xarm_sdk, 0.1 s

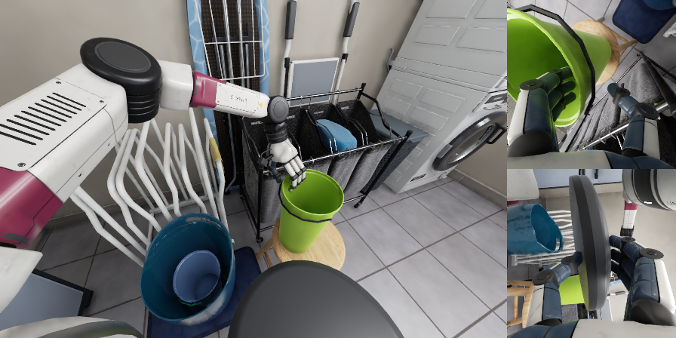R 341 -185 703, 5 99 11, 0 -11 99, 37, tips 0 -21 144, 23 32 146, 0 34 147, -23 32 147. L 742 104 718, -13 -35 -93, 32 87 -37, 49, tips 0 35 145, 23 -32 146, 0 -32 147, -23 -32 146. Camera 344 36 1128, 67 32 -67, 43 -90 0
right.set_servo_cartesian([341.1, -184.6, 703.0, 83.9, -0.1, 177.0])
right.set_gripper_position(248)
right.move_thumb(0.0, -20.9, 144.1)
right.move_index(23.0, 32.1, 146.3)
right.move_middle(0.0, 33.6, 147.2)
right.move_ring(-23.0, 32.4, 146.7)
left.set_servo_cartesian([741.5, 103.7, 718.2, -158.0, -0.3, 160.0])
left.set_gripper_position(333)
left.move_thumb(0.0, 34.6, 144.8)
left.move_index(23.0, -32.0, 146.4)
left.move_middle(0.0, -32.5, 146.5)
left.move_ring(-23.0, -32.1, 146.5)

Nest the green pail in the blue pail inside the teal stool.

right.set_servo_cartesian([340.9, -184.9, 705.1, 82.9, 0.3, 177.1])
right.set_gripper_position(146)
right.move_thumb(0.0, 8.1, 131.2)
right.move_index(23.0, 13.3, 142.3)
right.move_middle(0.0, 12.6, 141.1)
right.move_ring(-23.0, 13.3, 141.5)
left.set_servo_cartesian([741.4, 103.7, 718.4, -158.0, -0.3, 160.0])
left.set_gripper_position(278)
left.move_thumb(0.0, 29.6, 144.8)
left.move_index(23.0, -27.0, 146.4)
left.move_middle(0.0, -27.5, 146.5)
left.move_ring(-23.0, -27.1, 146.5)
